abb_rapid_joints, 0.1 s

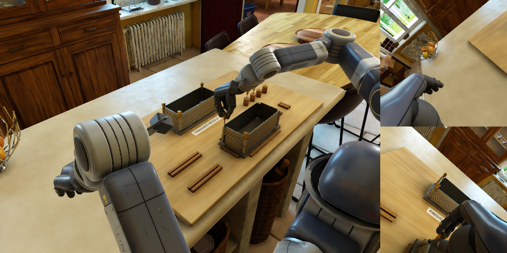R joints 38 94 -86 106 60 -81 73, 510 -115 155, -1 -1 -100, 100 -4 -1, 7, tips 15 34 125, 21 55 126, 4 56 125, -13 49 121, -27 51 109. L joints 86 84 -52 104 84 -93 14, 419 403 269, 0 0 -100, -100 0 0, 96, tips 15 12 123, 21 -106 124, 4 -106 125, -13 -107 122, -28 -104 102. Torso joints 612. Base. Camera 81 538 677, 54 -60 -60, -75 -66 -1
T_ROB_R: MoveAbsJ [37.9,94.4,-86.4,106.2,60.1,-81.0,72.6], vmax, fine, tool0;
T_ROB_R: g_MoveTo 7.0;
T_ROB_R: Set_thumb [14.9,33.9,124.6];
T_ROB_R: Set_index [21.0,55.4,126.2];
T_ROB_R: Set_middle [3.7,56.5,125.4];
T_ROB_R: Set_ring [-12.7,49.4,121.3];
T_ROB_R: Set_little [-27.3,51.5,109.1];
T_ROB_L: MoveAbsJ [86.0,84.4,-51.6,104.2,83.6,-92.9,13.7], vmax, fine, tool0;
T_ROB_L: g_MoveTo 96.0;
T_ROB_L: Set_thumb [15.0,12.0,123.1];
T_ROB_L: Set_index [21.1,-105.6,124.2];
T_ROB_L: Set_middle [4.0,-106.2,125.3];
T_ROB_L: Set_ring [-12.5,-106.9,121.5];
T_ROB_L: Set_little [-28.1,-104.4,102.2];
Set_torso [612.2];
Set_base [0.0,0.0,0.0];

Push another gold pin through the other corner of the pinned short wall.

T_ROB_R: MoveAbsJ [37.3,94.0,-87.7,106.1,59.0,-80.6,73.4], vmax, fine, tool0;
T_ROB_R: g_MoveTo 0.0;
T_ROB_R: Set_thumb [16.1,42.0,122.5];
T_ROB_R: Set_index [20.6,49.5,123.9];
T_ROB_R: Set_middle [4.1,54.1,124.6];
T_ROB_R: Set_ring [-12.7,49.3,121.3];
T_ROB_R: Set_little [-27.4,51.4,109.1];
T_ROB_L: MoveAbsJ [85.9,84.7,-51.4,104.0,83.8,-93.0,13.8], vmax, fine, tool0;
Set_torso [610.8];
Set_base [-0.1,0.0,0.0];
